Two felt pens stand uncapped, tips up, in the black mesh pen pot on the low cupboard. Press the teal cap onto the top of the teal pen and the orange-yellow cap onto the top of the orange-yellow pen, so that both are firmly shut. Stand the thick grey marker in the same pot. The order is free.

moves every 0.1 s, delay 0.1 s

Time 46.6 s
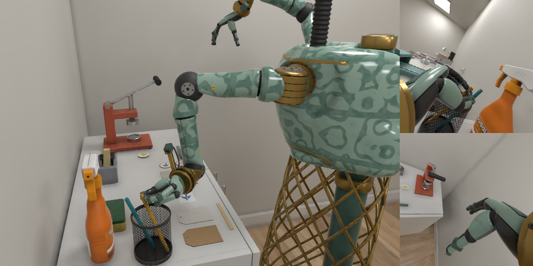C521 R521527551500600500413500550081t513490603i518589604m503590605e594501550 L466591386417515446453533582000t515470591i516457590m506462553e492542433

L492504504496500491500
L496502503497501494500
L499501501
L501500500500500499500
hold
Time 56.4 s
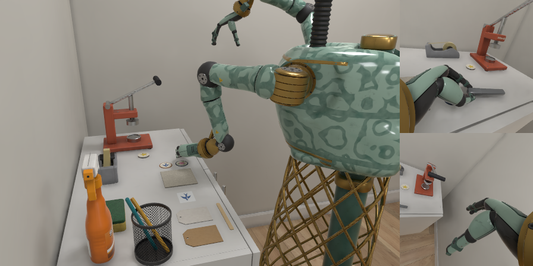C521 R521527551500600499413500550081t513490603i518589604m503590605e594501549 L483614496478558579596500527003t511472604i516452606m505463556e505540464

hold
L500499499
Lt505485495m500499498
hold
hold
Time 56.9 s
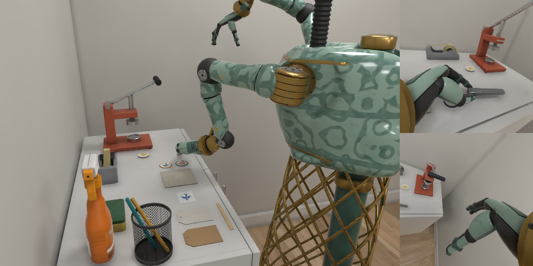C521 R521527551500600499414500550081t513490603i518589604m503590605e594501549 L483613496478558579596500527003t512473604i516452606m505462554e505538464

hold
hold
hold
L501496498
L500491498498500501500t505484495
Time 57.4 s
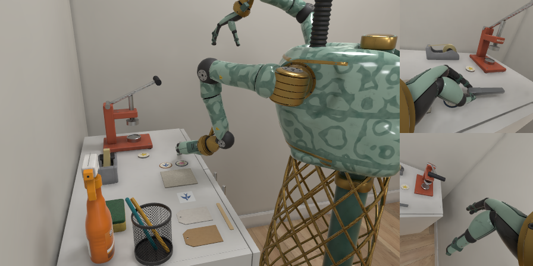C521 R521527551500600499413500550081t513490603i518589604m503590605e594501549 L483613496478558579596500527004t513473604i516452606m505462553e505537464

L500484494495502502500
L500479487493504503500
L498476476489505504500
L495476466485505505500
L490477457482506506500e506467491
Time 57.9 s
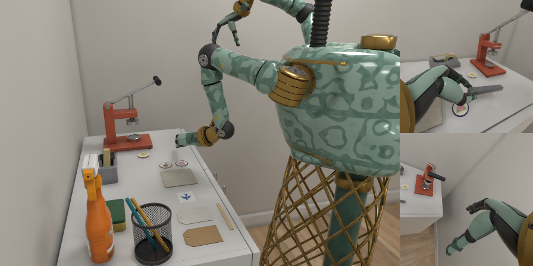C521 R521527551500600499414500550081t513490603i518589604m503590605e594501549 L482604490479566572597507522004t516473604i516452606m505462553e506526462

L485479451479506506500
L481480449478505506500
L477481448478503505500
L476481448478501504500
L479481447479500503500
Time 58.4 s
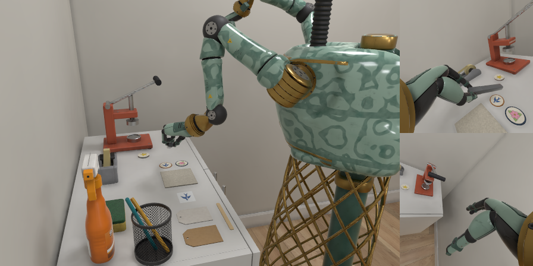C521 R521527551500600499413500550081t513490603i518589604m503590605e594501550 L472592461477588541597523505004t516473604i516452606m505462553e510507453

L484482445479499502500e508485490
L488483443479498502500e507489493
L492482443480496501500e507490493
L496482443480495500500
L501482443480494499500
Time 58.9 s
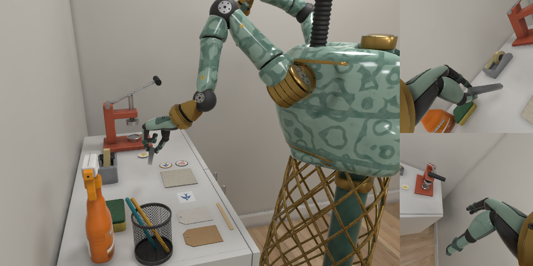C521 R521527551500600499413500550081t513490603i518589604m503590605e594501550 L465583433475596509597526499004t516473604i516452606m505462553e514500447

L506482443480492498500
L509482443480490497500
L511481444481489496500t500484494
L511481445482488494500
L511482447483488493500
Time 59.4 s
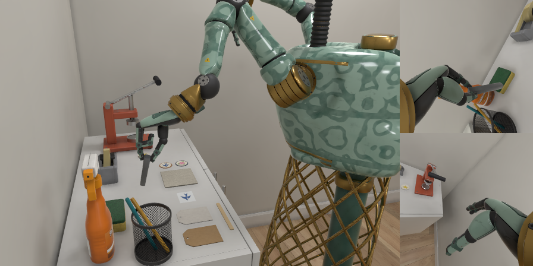C521 R521527551500600499413500550081t513490603i518589604m503590605e594501550 L469573402481594472598521505004t516473604i516452606m505462553e517496444

L509486455486488494500
L506490464489490495500
L504495476492493496500
L503499487495496498500
L502499495497498499500
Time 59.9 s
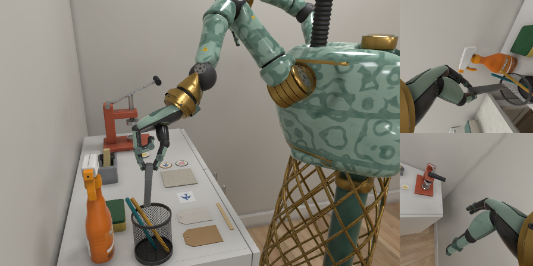C521 R521527551500600499413500550081t513490603i518589604m503590605e594501550 L474567379499587450597513520004t515473604i516451606m505462553e515497441

L501499499
hold
hold
hold
L501500499
L501501500499501499500
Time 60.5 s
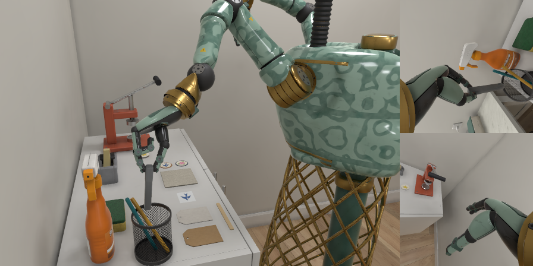C521 R521527551500600500413500550081t513490603i518589604m503590605e594501550 L474567378501585448597512521004t515473604i516451606m505462553e514498442

L501503501497505497500
L501508502496508495500
L501514502496509494500
L501520501496508495500
L501525501497505497500
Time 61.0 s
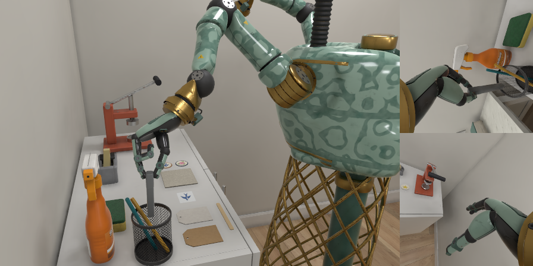C521 R521527551500600499413500550081t513490603i518589604m503590605e594501550 L474571379501582443599506509004t515473604i516451606m505462553e511501443

L501528500
L501530500e481531504
L502528500e484530504
L502525500e488525502
L501521500e491521501
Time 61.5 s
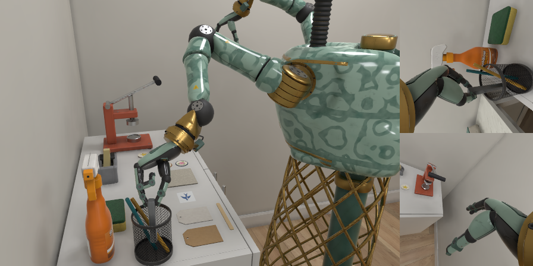C521 R521527551500600500413500550081t513490603i518589604m503590605e594501550 L474587379501581441600504506004t515473604i516451606m505462553e501516445

L502516500e494517501
L502512500e496512501
L501509500e497510501
L501507500
L501505500t502485494
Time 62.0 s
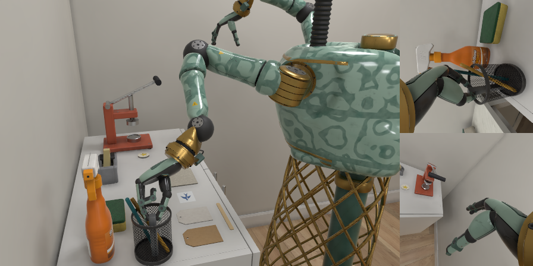C521 R521527551500600500413500550081t513490603i518589604m503590605e594501550 L474594379501581441600504506004t515473604i516451606m505462553e497525445

L501503500
hold
hold
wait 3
L502499501
hold
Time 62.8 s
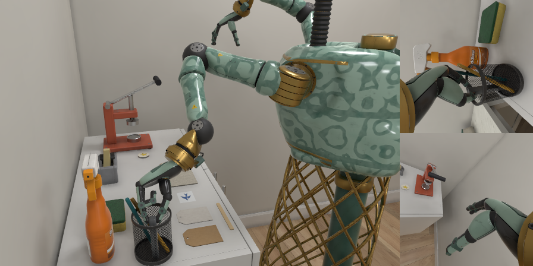C521 R521527551500600500414500550081t513490603i518589604m503590605e594501550 L474596379501581441600504506004t515473604i516451606m505462553e497526445

hold
hold
Lt501492498i500509497
Lt499500500i500501500
Lt500502500i500499500
Lt500502500i500497500
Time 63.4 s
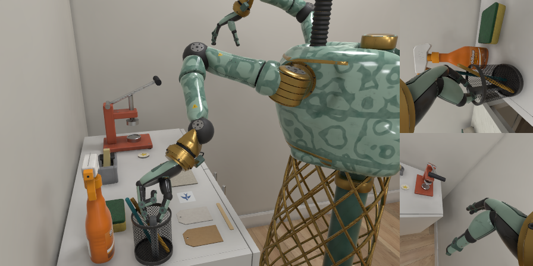C521 R521527551500600500413500550081t513490603i518589604m503590605e594501550 L474595379501581441600504506005t515474604i516451606m505462553e497526445

Lt500503500i500496500
hold
Li500496500m500501502
Lt499500500i498497499m500501505
L501499500m500502506
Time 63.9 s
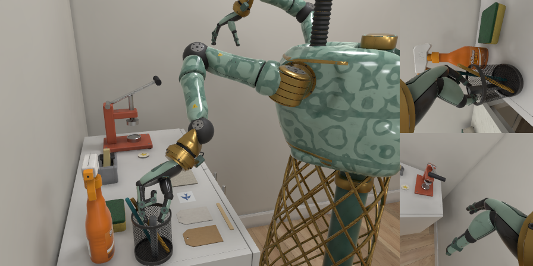C521 R521527551500600500413500550081t513490603i518589604m503590605e594501550 L474595379501581441600504506010t514477604i516446606m505462553e497526445

L501496500t499500500m500501506
L502491500t499500500i499500500m500500502
L502486500m500500502
L502480499m500500502
L504476498
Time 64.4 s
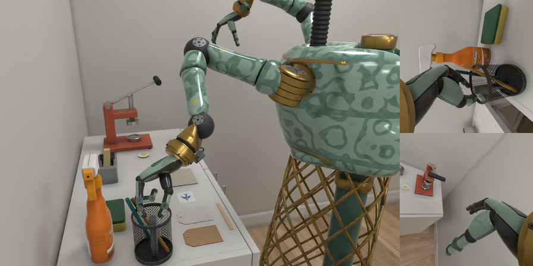C521 R521527551500600500414500550081t513490603i518589604m503590605e594501550 L474591379501581441600504506011t513477604i513444605m505464560e499520445

L509472497i499500500m500500502
L515469495
L520468493
L522470492
L520476493
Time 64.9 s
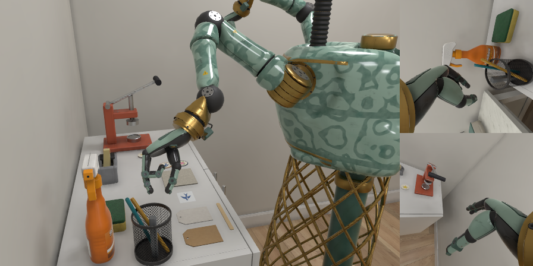C521 R521527551500600500414500550081t513490603i518589604m503590605e594501550 L480576377500581441600504506011t513477604i513444605m505464562e506507443

L515484495
L509491497
hold
hold
hold
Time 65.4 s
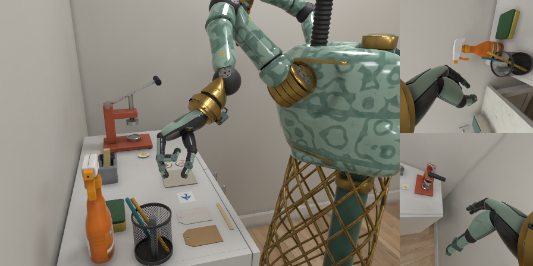C521 R521527551500600499414500550081t513490603i518589604m503590605e593501550 L486568375500581441600504506011t513477604i513444605m505464562e512499441

hold
hold
hold
hold
hold
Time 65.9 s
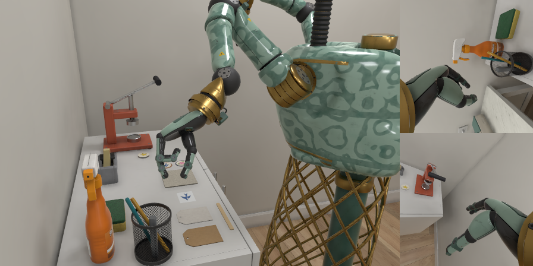C521 R521527551500600500413500550081t513490603i518589604m503590605e594501550 L486568375501581441600504506011t513477604i513444605m505464562e512499441

hold
hold
hold
hold
hold
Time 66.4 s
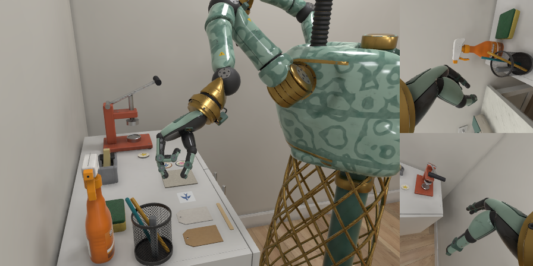C521 R521527551500600499414500550081t513490603i518589604m503590605e594501550 L486568375501581441600504506011t513477604i513444605m505464562e512499441

done
